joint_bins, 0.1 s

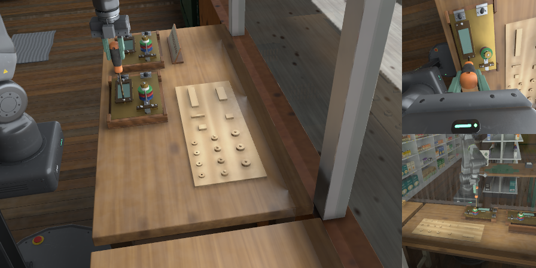R joints -37 14 102 0 64 -46, 383 163 202, 0 0 -100, 99 -12 0, 31. Torso joints 503. Base. Camera 480 -1080 815, 10 79 -61, 99 -16 -4

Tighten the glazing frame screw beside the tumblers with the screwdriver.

128 128 128 128 128 85 0 128 128 128 128
